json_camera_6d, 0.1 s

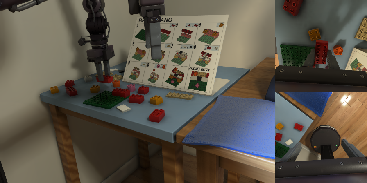R 34 -99 590, 9 93 35, 6 34 -94, 110. L -136 -61 1071, 10 93 35, 56 -34 75, 30. Base. Camera 1129, -9 -93 -35
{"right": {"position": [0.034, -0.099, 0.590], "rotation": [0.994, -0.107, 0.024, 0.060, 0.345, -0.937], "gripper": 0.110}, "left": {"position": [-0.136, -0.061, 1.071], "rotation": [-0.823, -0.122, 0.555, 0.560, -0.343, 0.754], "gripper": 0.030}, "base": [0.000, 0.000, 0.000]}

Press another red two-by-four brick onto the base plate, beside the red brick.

{"right": {"position": [0.034, -0.099, 0.591], "rotation": [0.994, -0.108, 0.024, 0.060, 0.346, -0.936], "gripper": 0.110}, "left": {"position": [-0.128, -0.048, 1.039], "rotation": [-0.823, -0.121, 0.555, 0.560, -0.341, 0.755], "gripper": 0.000}, "base": [0.000, 0.000, 0.000]}
